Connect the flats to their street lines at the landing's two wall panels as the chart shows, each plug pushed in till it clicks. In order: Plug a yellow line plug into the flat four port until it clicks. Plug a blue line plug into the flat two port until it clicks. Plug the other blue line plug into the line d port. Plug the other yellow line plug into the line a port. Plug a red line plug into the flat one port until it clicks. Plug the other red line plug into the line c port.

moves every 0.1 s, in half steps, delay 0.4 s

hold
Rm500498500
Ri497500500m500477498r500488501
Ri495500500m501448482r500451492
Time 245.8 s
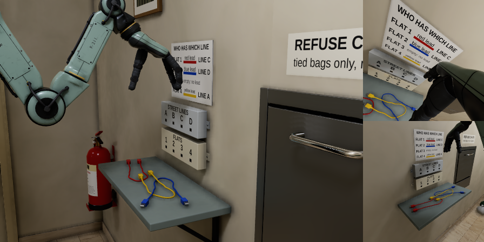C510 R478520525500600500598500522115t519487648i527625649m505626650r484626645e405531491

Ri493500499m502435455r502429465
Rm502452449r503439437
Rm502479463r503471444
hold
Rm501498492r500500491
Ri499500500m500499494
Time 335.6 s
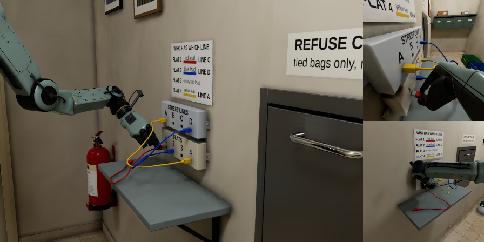C510 R476580576556580521530504405002t517541649i521570651m508554575r487552567e390526518

R503506502t504518495i503482494
R503508502t505520494i504479492
R503506502t505523493i504477491
R505502503494500499500t505525492i504475490
R506498506489500496500t506526491i504474489
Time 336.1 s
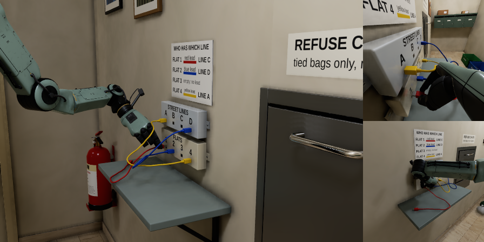C510 R477580576555581521530505405001t516542649i522570651m508554575r487552567e390526518

R505498508486500492500
R505500508488500493500
R507500504503500502500
R509500501520500509500
R511500497527498514500
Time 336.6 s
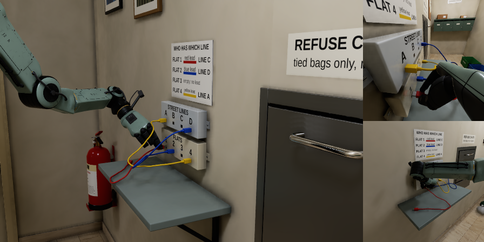C510 R477580576558580516530497405001t515542649i521570651m508554575r487552568e391524522

R511500497525498512500
R510502503505500503500
R506502510485500494500
R505502512486498492500
hold
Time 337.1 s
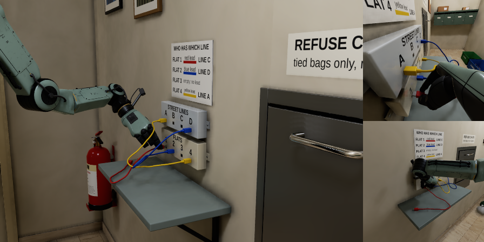C510 R477580576552581527529513405001t515542649i522570651m508554575r487552568e391527516

hold
hold
R503500502
R497500501
R492502498
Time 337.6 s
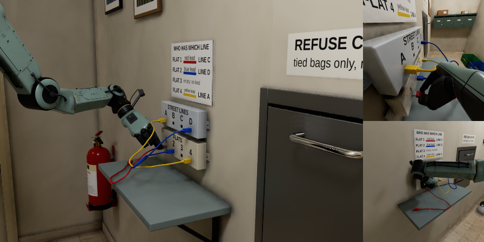C510 R477580576555581521530505405001t515542649i521570651m508554575r487552568e391526519

R490500494t507523492i504477491
Rt505516495i502484494r500500499
Rt505514497i501486496
hold
R500502500t505514496
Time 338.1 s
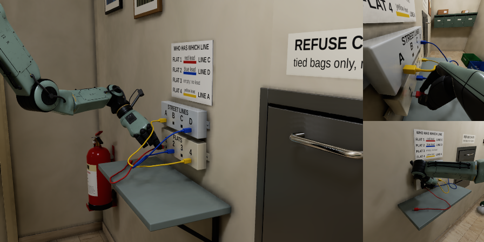C510 R476580576555581522530505405001t515542649i522569651m508554575r487552568e389527517

Rt505515496
hold
hold
hold
hold
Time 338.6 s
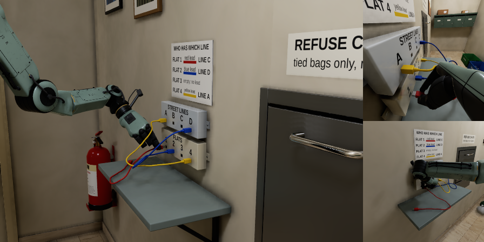C510 R475580576555581522530505405002t516541649i521570651m508554575r487552567e389527517

hold
hold
hold
hold
hold
hold
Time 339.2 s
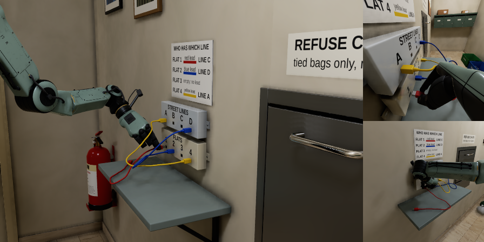C510 R475580576555581522530505405002t517541649i521570652m508554575r487552567e389527517

R502500504500498504500
R506502506500496507500
R506502506
R507500504
R505498503
R503498502
R502500501t504518495i503482494r500500501
